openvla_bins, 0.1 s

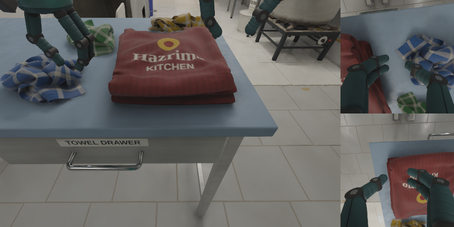R 100 -139 262, 0 71 71, -100 1 -1, 40, tips 0 -29 145, 12 28 146, -12 28 147. L -206 -109 342, 0 72 70, -99 -11 11, 32, tips 0 25 145, 12 -24 146, -12 -24 146. Base. Head 0 45. Camera 1046, 0 -71 -70

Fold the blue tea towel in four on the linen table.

128 128 128 128 128 128 80 128 128 128 128 128 128 128 128 128 127 132 132 128 128 128 64 128 128 128 128 128 128 128 128 128 128 128 128 128 128
